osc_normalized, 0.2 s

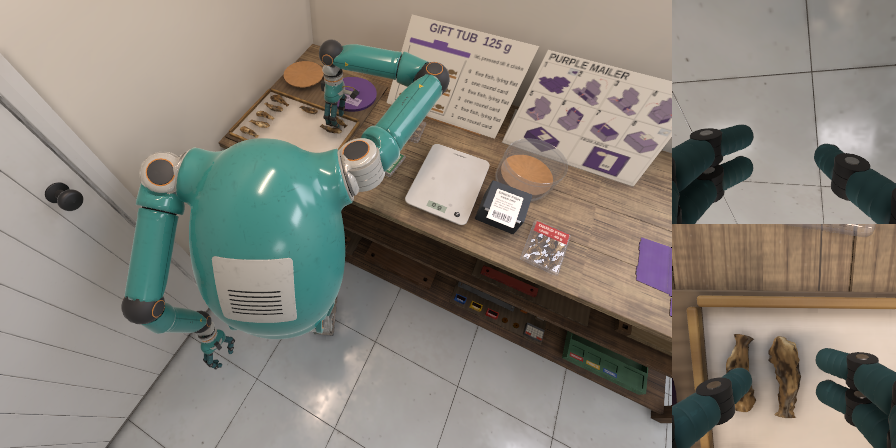R 465 -159 842, -3 -5 -100, -92 39 1, 41, tips 0 -30 146, 12 29 147, -12 29 147. L -250 251 340, -30 -11 -95, 77 -61 -17, 39, tips 0 29 146, 12 -28 146, -12 -28 146. Base. Camera -454 -212 1678, 51 4 -86, 4 -100 -3

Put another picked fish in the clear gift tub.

[0.003, 0.070, -0.100, 0.000, 0.000, 0.015, 0.34, 0.000, 0.000, 0.000, 0.000, 0.000, 0.000, 0.000, 0.000, 0.000, 0.000, 0.000, 0.000, 0.000, 0.000, 0.000, 0.37, 0.000, 0.000, 0.000, 0.000, 0.000, 0.000, 0.000, 0.000, 0.000, 0.000, 0.000, 0.000]
